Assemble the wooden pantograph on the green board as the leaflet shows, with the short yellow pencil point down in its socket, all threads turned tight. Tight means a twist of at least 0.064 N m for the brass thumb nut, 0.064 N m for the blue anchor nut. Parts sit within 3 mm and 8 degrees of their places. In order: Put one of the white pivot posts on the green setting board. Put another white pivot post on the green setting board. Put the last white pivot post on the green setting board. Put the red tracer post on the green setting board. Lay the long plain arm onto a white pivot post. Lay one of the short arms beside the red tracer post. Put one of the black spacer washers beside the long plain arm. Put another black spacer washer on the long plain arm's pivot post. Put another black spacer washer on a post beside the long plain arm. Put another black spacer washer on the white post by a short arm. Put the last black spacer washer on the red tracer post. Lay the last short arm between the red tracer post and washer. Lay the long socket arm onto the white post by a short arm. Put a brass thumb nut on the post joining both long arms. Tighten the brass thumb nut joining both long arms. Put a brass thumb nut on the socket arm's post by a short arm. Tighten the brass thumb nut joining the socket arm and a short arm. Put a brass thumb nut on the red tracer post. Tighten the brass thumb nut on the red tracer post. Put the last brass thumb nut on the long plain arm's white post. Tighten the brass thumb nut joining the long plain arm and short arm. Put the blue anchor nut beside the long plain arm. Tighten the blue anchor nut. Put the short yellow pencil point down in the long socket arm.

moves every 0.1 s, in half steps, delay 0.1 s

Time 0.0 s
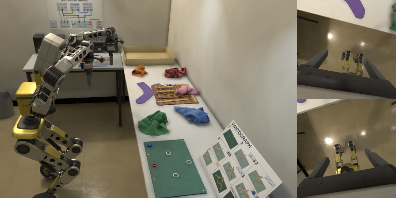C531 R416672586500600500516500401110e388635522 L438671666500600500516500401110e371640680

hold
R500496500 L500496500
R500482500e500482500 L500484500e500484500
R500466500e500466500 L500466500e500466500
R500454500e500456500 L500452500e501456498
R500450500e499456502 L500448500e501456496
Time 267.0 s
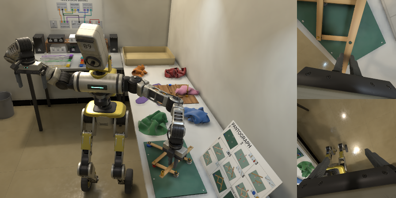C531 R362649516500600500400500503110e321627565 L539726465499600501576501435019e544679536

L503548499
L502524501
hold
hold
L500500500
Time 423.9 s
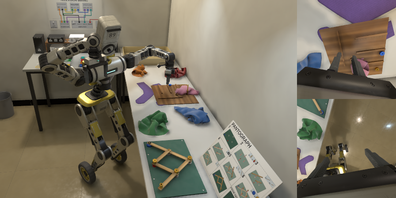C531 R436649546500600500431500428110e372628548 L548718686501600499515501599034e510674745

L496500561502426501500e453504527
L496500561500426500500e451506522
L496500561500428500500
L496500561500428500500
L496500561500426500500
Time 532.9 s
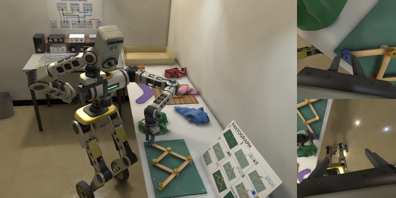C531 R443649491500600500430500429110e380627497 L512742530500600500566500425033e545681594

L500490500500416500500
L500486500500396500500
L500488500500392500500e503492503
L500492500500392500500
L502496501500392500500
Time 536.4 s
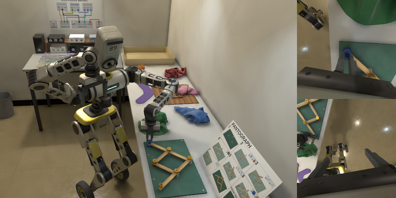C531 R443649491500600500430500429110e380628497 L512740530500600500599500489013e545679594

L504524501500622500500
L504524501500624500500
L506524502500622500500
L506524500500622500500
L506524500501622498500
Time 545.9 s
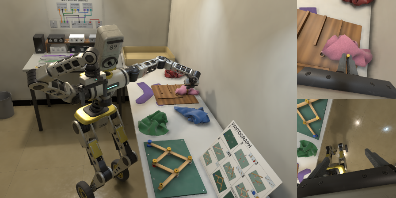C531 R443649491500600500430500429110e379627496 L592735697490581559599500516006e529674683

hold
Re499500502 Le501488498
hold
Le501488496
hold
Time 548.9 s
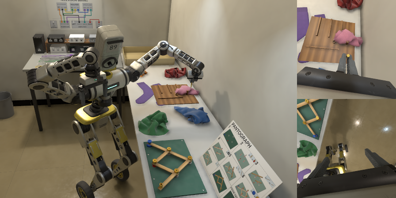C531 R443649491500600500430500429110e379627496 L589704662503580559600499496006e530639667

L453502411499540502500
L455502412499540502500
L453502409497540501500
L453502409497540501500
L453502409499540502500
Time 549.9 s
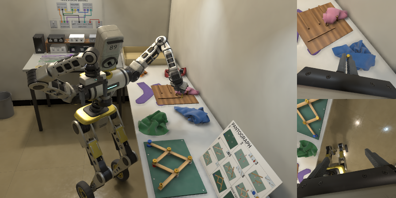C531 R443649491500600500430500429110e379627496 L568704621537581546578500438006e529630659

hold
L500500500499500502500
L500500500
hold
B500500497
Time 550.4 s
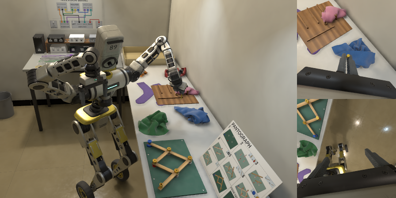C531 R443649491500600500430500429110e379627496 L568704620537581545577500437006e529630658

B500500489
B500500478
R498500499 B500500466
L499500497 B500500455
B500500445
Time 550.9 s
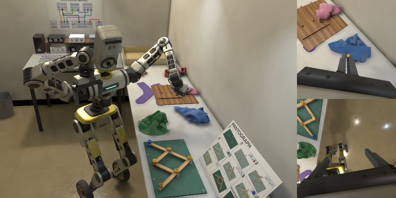C531 R435649490500600500425500434110e373627500 L569705609540581542572500431006e533630652

R498500499 L501500498 B500500437
L501500498 B500500430
B500500425
B500500422
B500500421
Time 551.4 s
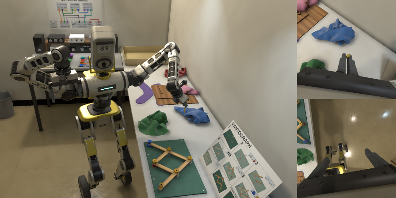C531 R408649493500600500411500455110e352627516 L568705574550581531553500415006e543630626

B500500422
L500500500500502500500 B500500424
B500500429
B500500435
B500500442
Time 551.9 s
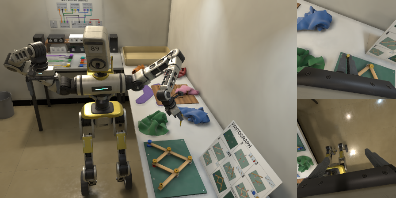C531 R378649504500600500401500484110e330627547 L555705534557581514524500403006e546629588

B500500451
L501500503 B500500462
B500500474
R502500501 B500500485
R503500499 L502500501500498500500
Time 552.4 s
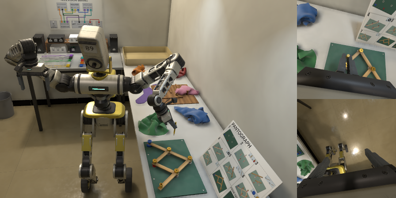C531 R367649512500600500400500496110e324627559 L546704519558581507512500401006e544630574

hold
hold
hold
hold
L492500476500508500500
L486500447500518500500
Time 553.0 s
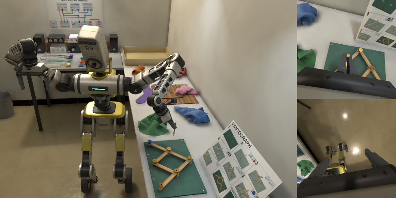C531 R367649512500600500400500497110e324627560 L546704519558581507512500401006e544630573

L480500419500528500500
L472500399500534500500e482508440
L469500390498538499500e488520436
L468500389498540499500e493530440
L469500390498540499500e488528442
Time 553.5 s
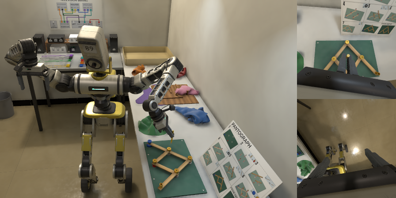C531 R367649512500600500400500497110e324627560 L540705497558581493487500401006e540631559

L468500387499540502500e487530444
L468498387499538502500e480526445
L468500389498538499500e471520446
L468500389498540499500
L468504393498540499500
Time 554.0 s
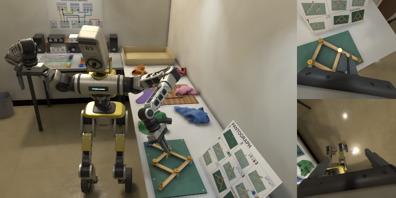C531 R367649512500600500400500497110e324627560 L532705468552581474454501411006e535638543

L474530413498532499500
L481558437498522499500
L491564467498512499500
L498550489
L500528500
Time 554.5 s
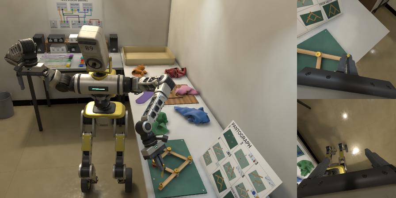C531 R367649512500600500400500497110e324627560 L526714448545581461434501425006e527645532

L500510500499500502500
hold
hold
hold
L500504500
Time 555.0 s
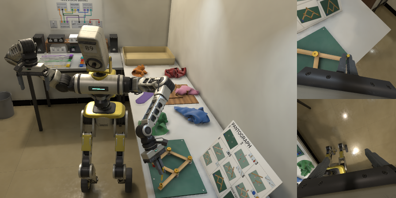C531 R367649512500600500400500497110e324627560 L526718448544581461434500425006e528646531

L500508500
L500512500
L500512500
L500512500
L500510500
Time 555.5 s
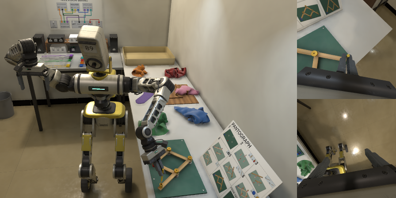C531 R367649512500600500400500497110e324627560 L526721448544581461434500425006e527647530

L500510500e503510497
L500512500
L502512501
L500512500
L500512500
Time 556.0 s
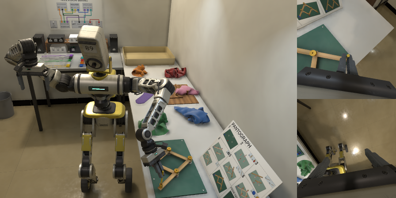C531 R367649512500600500400500497110e324627560 L526724448544581461434500425006e528649530

L500510500
L500510500
L500512500
L500512500
L500512500
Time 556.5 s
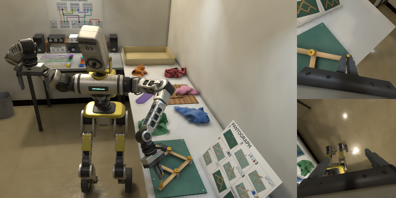C531 R367649512500600500400500497110e324627560 L526727448544581461434500425006e527650529

L500510500
L500510500
L500512500
L500512500
L500512500e503512497
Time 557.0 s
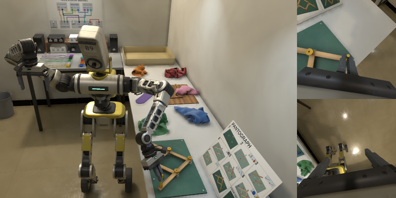C531 R367649512500600500400500497110e324627560 L526730448544581461434500425006e527651528

L500512500
L502512501
L500510500
L499510502
L499508502
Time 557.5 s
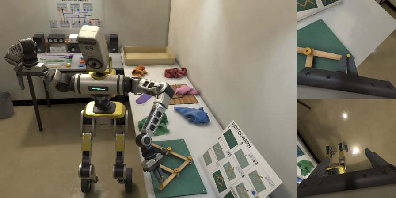C531 R367649512500600500400500497110e324627560 L526733448544581461434500425006e527653528

L499506502
hold
hold
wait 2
L500500500500500500516
hold
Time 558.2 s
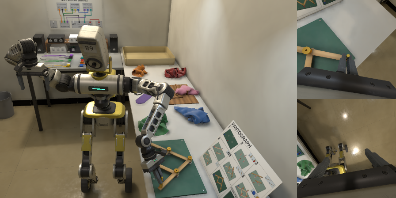C531 R367649512500600500400500497110e324627560 L526734448544581461434500425006e527654527

hold
hold
L500496500
L501480498
L499460497
L499444497
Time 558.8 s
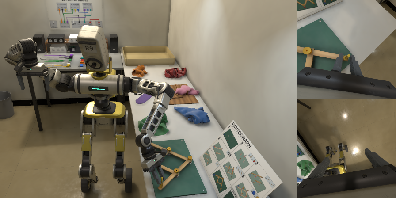C531 R367649512500600500400500497110e324627560 L526731448544581461434500425022e528652528

L498432499502500501538
L489422500508500507500
L480416501514500514500e500478511
L470428499518500520500e496494500
L462446498523500524500e492514488
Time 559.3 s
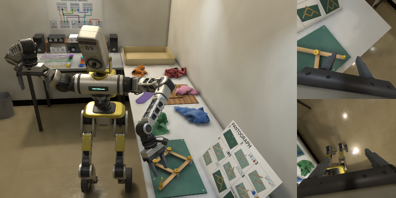C531 R367649512500600500400500497110e324627560 L523711448538586466433500425060e528646531

L456456498526500527500e490538475
L467468502521500523500e493538478
L488486504e499522491
hold
L500500500
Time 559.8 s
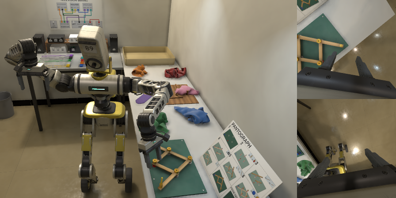C531 R367649512500600500400500497110e324627560 L516703448522596480433500425060e526652527

hold
hold
hold
hold
hold
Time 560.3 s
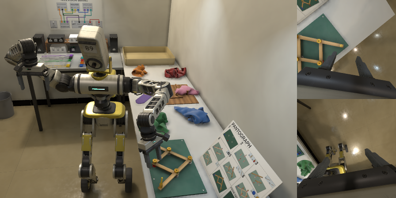C531 R367649512500600500400500497110e324627560 L516703448522595480433500425060e526652527

hold
hold
hold
hold
hold
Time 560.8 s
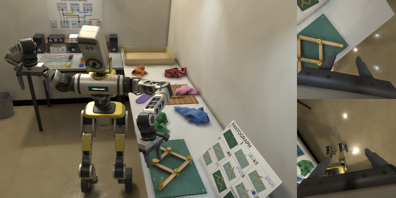C531 R367649512500600500400500497110e324627560 L516703448522595480433500425060e526652527

done
